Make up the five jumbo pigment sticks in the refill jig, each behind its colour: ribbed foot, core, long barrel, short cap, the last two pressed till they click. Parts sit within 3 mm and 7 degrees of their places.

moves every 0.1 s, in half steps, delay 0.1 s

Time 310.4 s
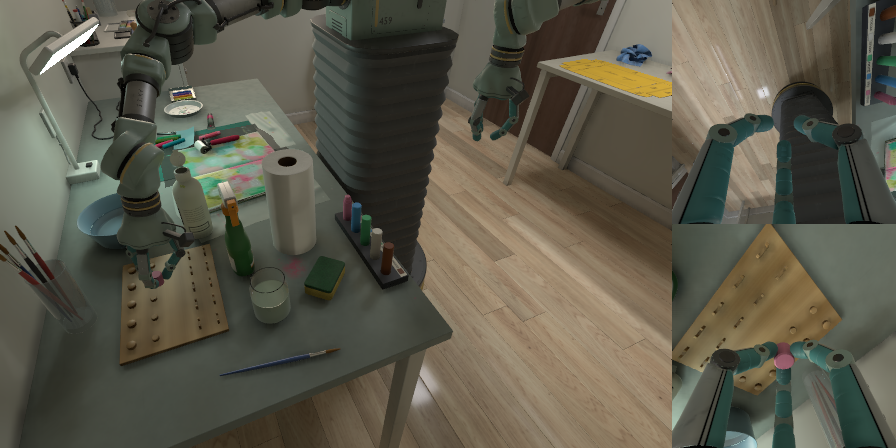C540 R411630374491598484421483441018t500483646i514508646m485509646e417538448 L581590447500600502421501439028t500522647i519489647m481489646e639515485

hold
hold
hold
hold
hold
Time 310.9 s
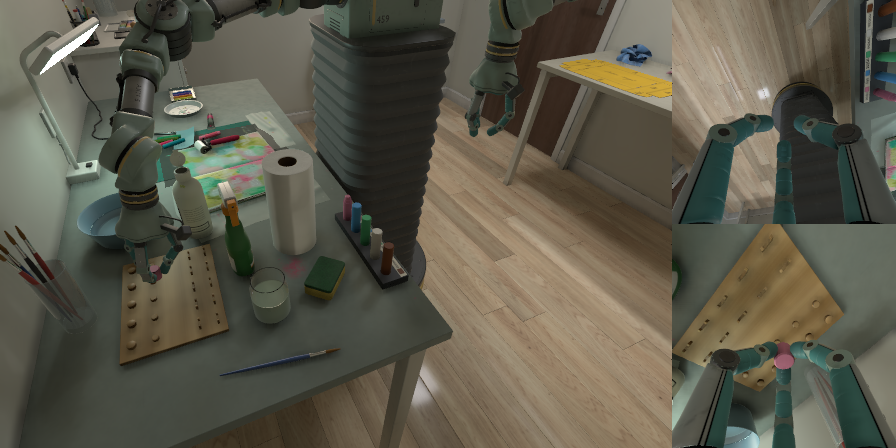C540 R410630376491598484421483441018t500483646i514508646m485509646e417538448 L580589449500600501421501439028t500522647i519489647m481489646e638515485

R517482497500502500500
R539470484500504500500
R574462469501510498500
R601460462501516498500
R624462464501522498500
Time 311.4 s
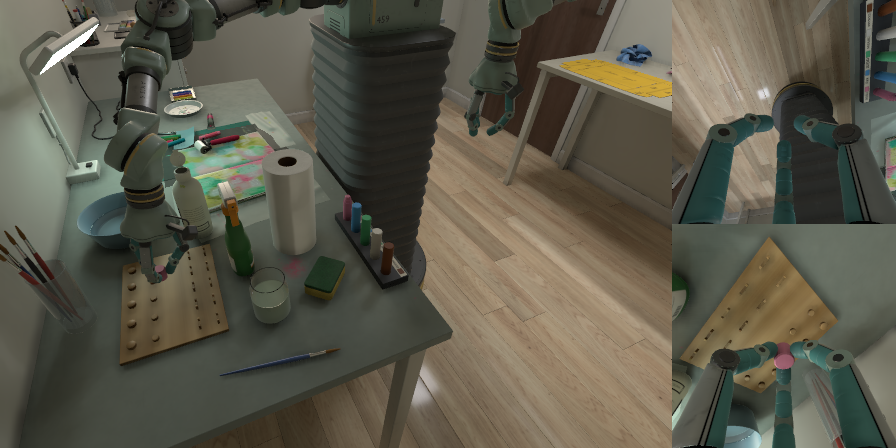C540 R416626373491598484419483443018t500483646i514508646m485509646e419536446 L580589450500600501421501439028t500522647i519489647m481489646e638515485

R640464473500526497500
R649470488501528496500
R650474504501530496500
R650480524502532497500
R647486542502534497500
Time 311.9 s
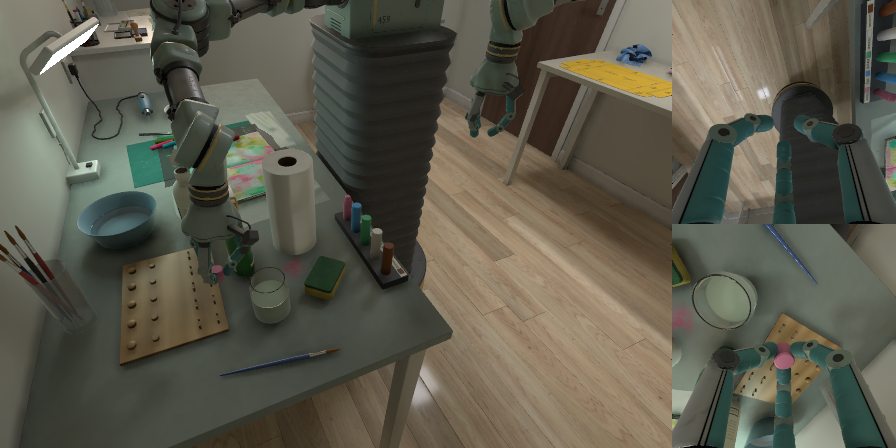C540 R448619367491599487409486461018t500483646i514508646m485509646e430533437 L580589449500600501421501439028t500522647i519489647m481489646e638515485

R641492561502536497500
R632496577502536497500
R620498593502538497500
R612500605502536497500 L500498503
R600502618502536497500e528502485
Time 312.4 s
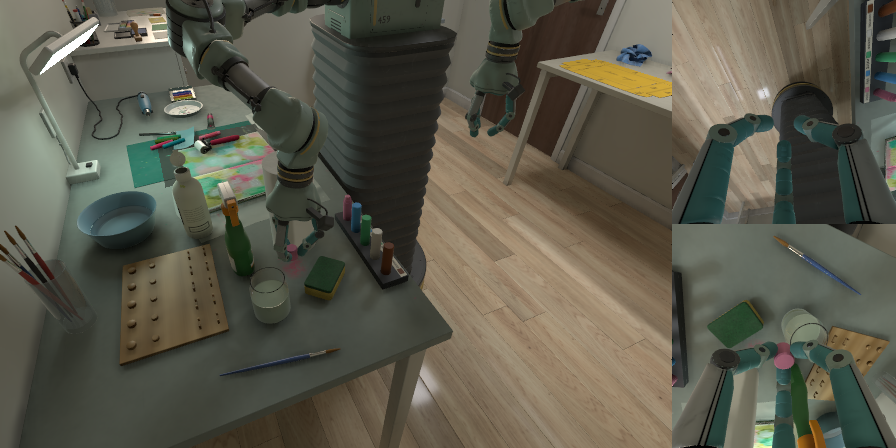C540 R480618381490599492401489487018t500483646i514508646m485508646e438533432 L580589449500600501421501439028t500522647i519489647m481489646e638515485

R588502627502536497500e523508489
R575502635502536497500t500508497i492495496m509495496
R565502640504534498500
R551504645503530500500
R541504645503528500500t500509496i490495495m510494495
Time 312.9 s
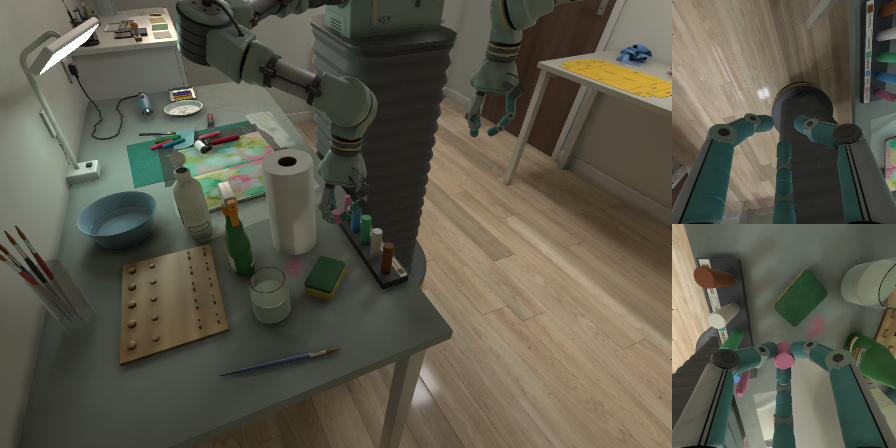C540 R500619411490599496402491515018t500483646i514508646m485509646e442535430 L580589449500600501421501439028t500522647i519489647m481489646e638515485

R528506636503524500500
R517510620503518500500
R508516592500512500500
R502522566
R500516537
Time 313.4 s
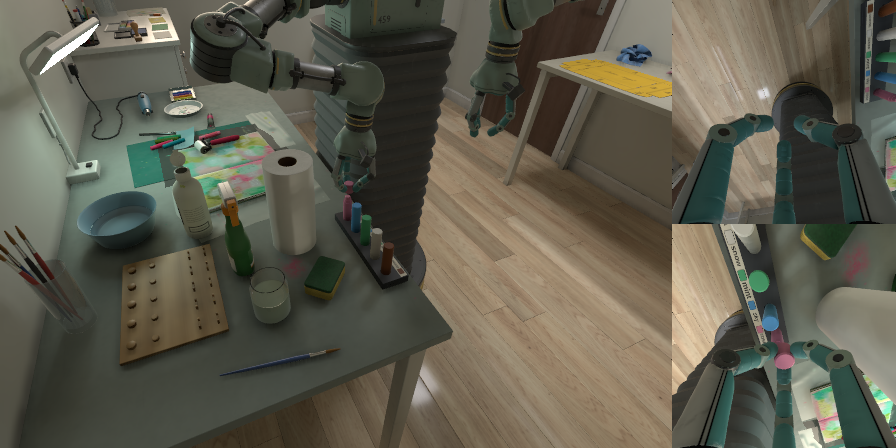C540 R506621440490599499406491532018t500484646i514508646m485509646e446542429 L580589449500600501421501439028t500522647i519489647m481489646e638515485

R498508516503502500500
R499500504
hold
R502496501
hold
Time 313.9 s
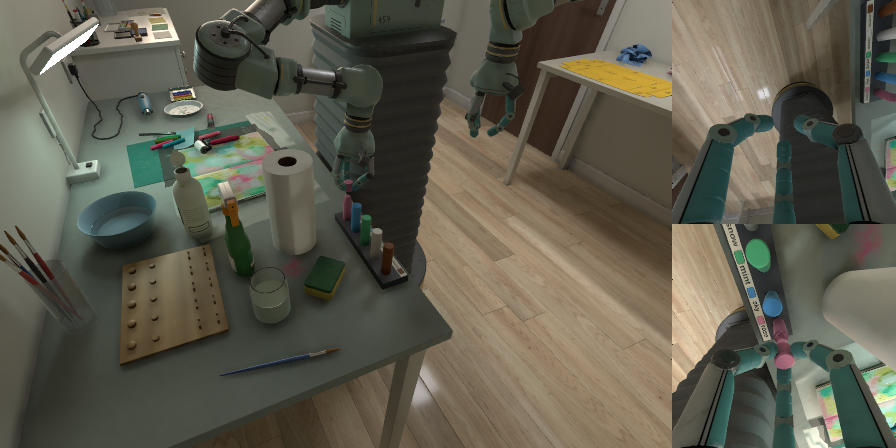C540 R506624445490599500406490533018t500484646i514508646m485509646e447545429 L580589449500600501421501439028t500522647i519489647m481489646e638515485

hold
hold
R500498500499500502500
hold
R500498503
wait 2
R500508503505500503500
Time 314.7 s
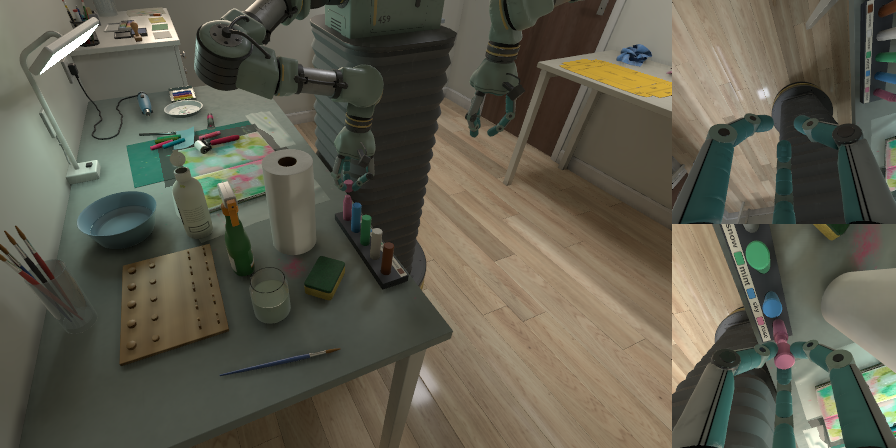C540 R506624444489599499406490533018t500484646i514508646m485509646e447545429 L580589449500600501421501439028t500522647i519489647m481489646e638515485

R500518500510500507500
R501522498511500508500
R503520500513500507500
R504518498517500507500
R503516495525500510500
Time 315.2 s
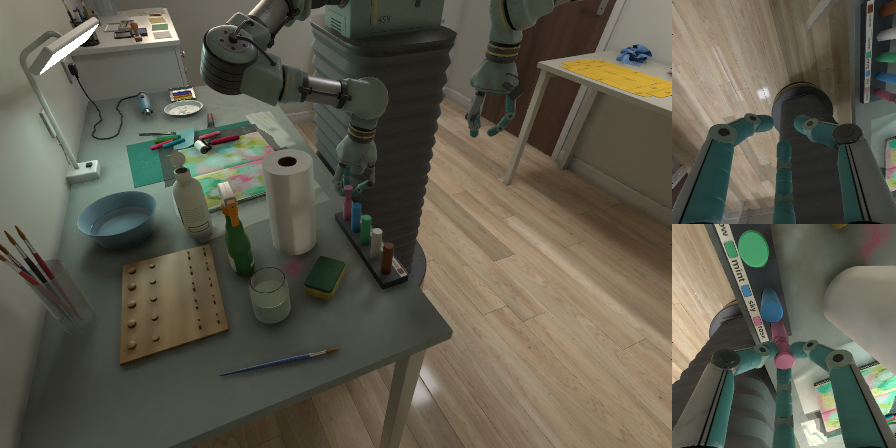C540 R506629444484598509407482532018t500484646i514508646m485509646e450547428 L580589449500600501421501439028t500522647i519489647m481489646e638515485

R503512492529500511500
R504508491530500509500
R504506491526500509500
R503506495520500507500
R502504504511500505500
